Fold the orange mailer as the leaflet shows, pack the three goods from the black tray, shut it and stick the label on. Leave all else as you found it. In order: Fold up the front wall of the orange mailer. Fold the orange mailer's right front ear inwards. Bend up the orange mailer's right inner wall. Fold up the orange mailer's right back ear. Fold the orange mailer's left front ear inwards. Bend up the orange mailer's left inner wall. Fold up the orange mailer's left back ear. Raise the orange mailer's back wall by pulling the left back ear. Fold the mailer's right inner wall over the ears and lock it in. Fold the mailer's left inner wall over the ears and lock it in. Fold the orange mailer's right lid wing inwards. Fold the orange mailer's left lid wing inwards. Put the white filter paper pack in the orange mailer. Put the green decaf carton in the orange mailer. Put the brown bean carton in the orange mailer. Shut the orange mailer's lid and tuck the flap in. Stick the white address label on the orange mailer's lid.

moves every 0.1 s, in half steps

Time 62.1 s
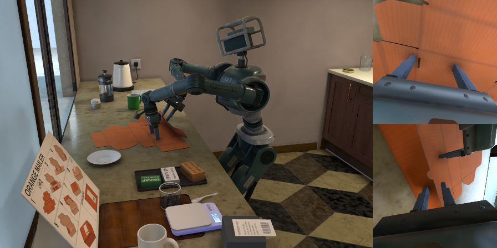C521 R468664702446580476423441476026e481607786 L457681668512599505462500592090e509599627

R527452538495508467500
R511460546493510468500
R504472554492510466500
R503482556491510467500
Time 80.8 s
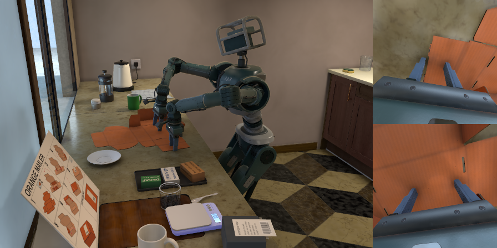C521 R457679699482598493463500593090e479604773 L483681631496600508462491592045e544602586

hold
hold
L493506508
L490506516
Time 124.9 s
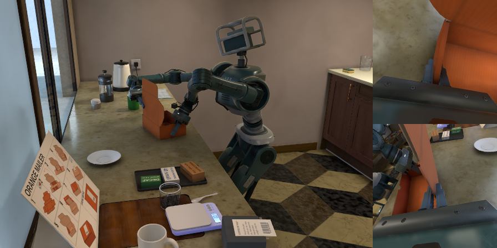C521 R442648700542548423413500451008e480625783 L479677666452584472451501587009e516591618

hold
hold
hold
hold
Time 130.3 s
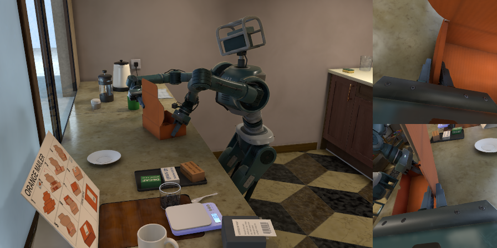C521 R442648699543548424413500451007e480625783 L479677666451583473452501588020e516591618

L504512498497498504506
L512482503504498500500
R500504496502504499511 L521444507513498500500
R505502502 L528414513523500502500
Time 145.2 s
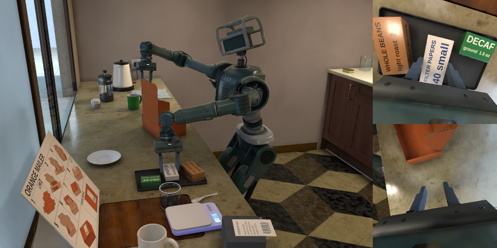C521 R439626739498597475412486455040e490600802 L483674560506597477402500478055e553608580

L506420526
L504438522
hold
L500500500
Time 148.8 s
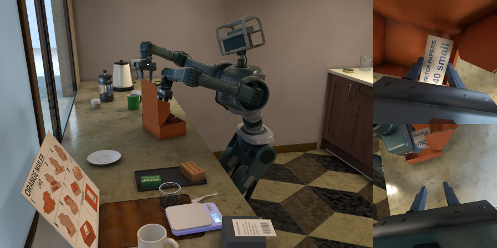C521 R439626738498597475412486455040e490600802 L462658707480597488450500587055e506595647

hold
hold
hold
L497498499
hold
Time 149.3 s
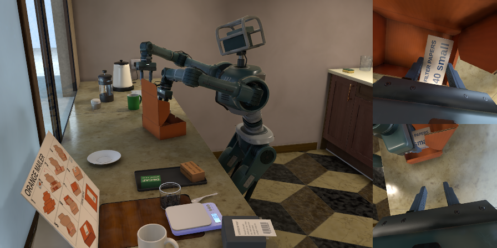C521 R439626739498597475412486455040e490600802 L462658707480597488450500587055e506595647

hold
hold
L500534500
L500568500500502500500
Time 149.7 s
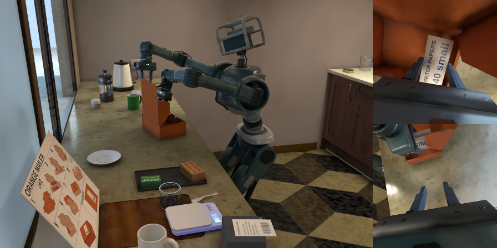C521 R439626739498597475412486455040e490600802 L462663707480597488450500587055e506596647

L502584499
L500576500
L500558500
L500536500500500500507
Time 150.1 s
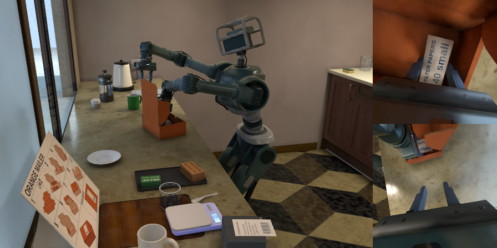C521 R439626739498597475412486455040e490600802 L462677707480597488451500587055e504604648

L499516498
hold
L500500500
L500492500
L500454500e506468499
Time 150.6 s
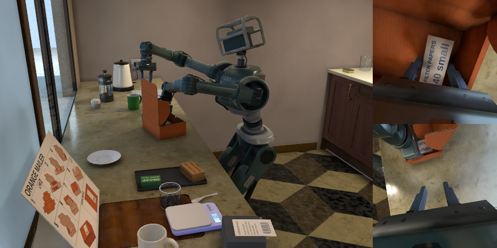C521 R439626739498597475412486455040e490600802 L462678707480597488451500587062e503605648

L502412499501498502500
L512396492504486503500
L526410481506472504500
L542444464508464503500
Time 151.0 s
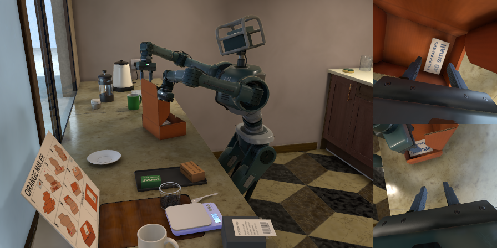C521 R439626739498597475412486455040e490600802 L464659705479597489442497582062e507594644

L556474446509462505500
L566490430509464505500
L572494419509466505500
L571496412508466503500
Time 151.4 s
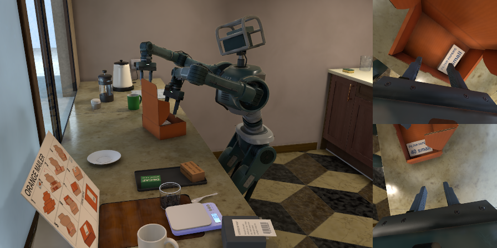C521 R439626739498597475412486455040e490600802 L478655691478597490423490563062e513588627

L566498408508466503500e555486407
L559500402508464503500e563492405
L553500399508464503500e569502404
L545502396510464502500e578510404
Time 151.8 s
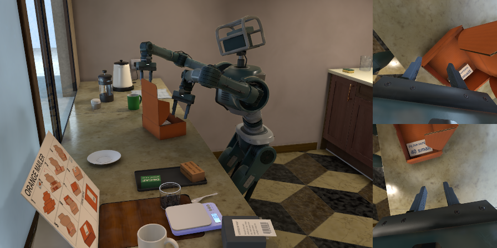C521 R439626739498597475412486455040e490600802 L490655671478597490410484541062e526587607

L540502394510462502500
L537502393508462503500
L536500391508462503500
L534500392508462503500
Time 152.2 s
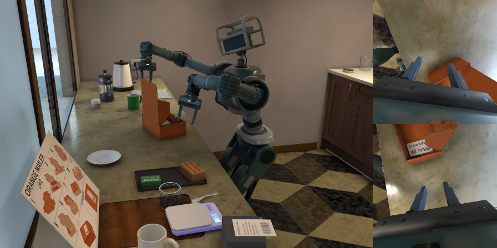C521 R439626739498597475412486455040e490600802 L499655649479597491403480513062e546592588

L533500393509462505500
L529500395509462505500e613548454
L524502397510462502500
L508504398510462502500
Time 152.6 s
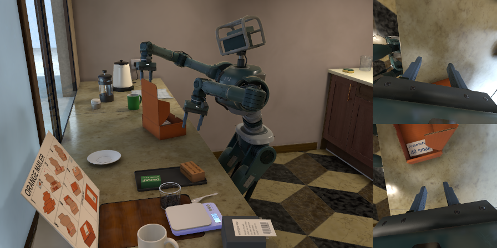C521 R439626739498597475412486455040e490600802 L505655627478597493404477485062e570603577

L491508395508462503500
L477510393508464503500
L468512393509464505500
L460514395509464505500
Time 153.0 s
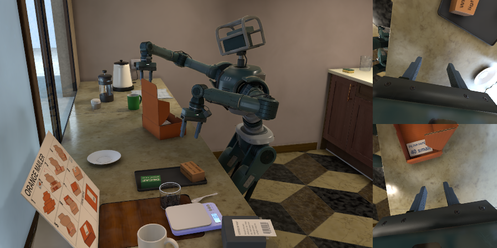C521 R439626739498597475412486455040e490600802 L502657607478597494411477461062e581611575

L455514398508464503500
L453514398508464503500
L453512403511462504500e479488502
L451512404511462504500
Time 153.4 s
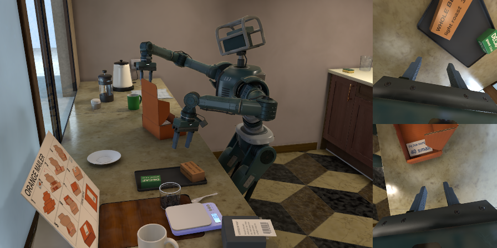C521 R439626739498597475412486455040e490600802 L493660585478597495425479437062e579611575

L447510404509462505500
L443514405508462503500
L438512408508462503500
L434512410511462504500
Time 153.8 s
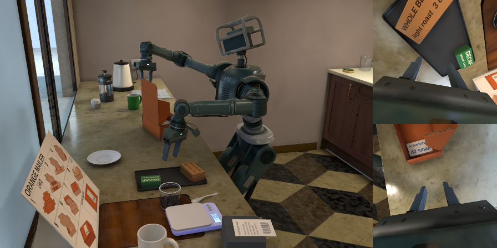C521 R439626739498597475412486455040e490600802 L481663562478597495449484415062e567608577

L431510413511464504500
L441508429508470503500
L450508447504476503500
L453506454504480503500
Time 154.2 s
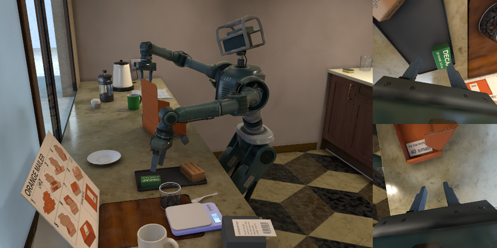C521 R439626739498597475412486455040e490600802 L470665546477597496470489405062e549609582

L460504464508468503500
L476504483515434504500
L492502497518420505500
L498500501512450503500
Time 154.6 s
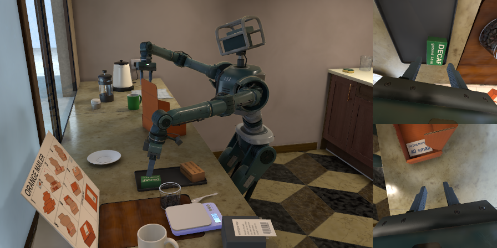C521 R439626739498597475412486455040e490600802 L465666541476597496510498401062e539611587

L498498501504484500500
hold
L500500500
hold
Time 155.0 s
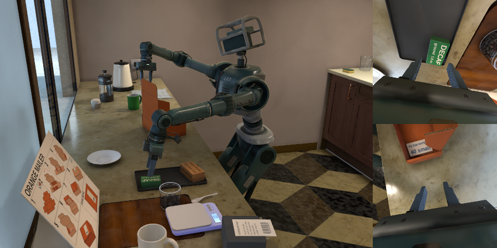C521 R439626739498597475412486455040e490600802 L465666541477597496517500401062e538611587

hold
L500500500
hold
hold
L502516499500500500497
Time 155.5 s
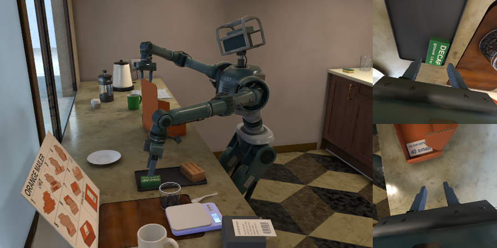C521 R439626739498597475412486455040e490600802 L465666541476597496517500401062e538611587

L504534498498502501496
L504542498
L503540496500502500497
L502534499
